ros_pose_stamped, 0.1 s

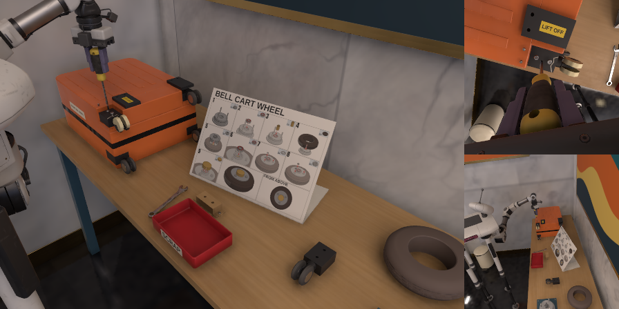R 751 112 350, 0 0 -100, 2 -100 0, 33. Base. Camera -142 -635 745, 79 28 -55, 33 -94 0
pose: {position: {x: 0.7507, y: 0.1118, z: 0.3502}, orientation: {x: 1.000, y: 0.011, z: -0.002, w: 0.002}}
gripper: {position: 0.0326}
base: {forward: 0.0000, left: 0.0000, turn_left: 0.000}

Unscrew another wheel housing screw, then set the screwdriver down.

pose: {position: {x: 0.7542, y: 0.1174, z: 0.3511}, orientation: {x: 0.964, y: -0.265, z: 0.001, w: 0.002}}
gripper: {position: 0.0004}
base: {forward: 0.0001, left: 0.0000, turn_left: 0.000}
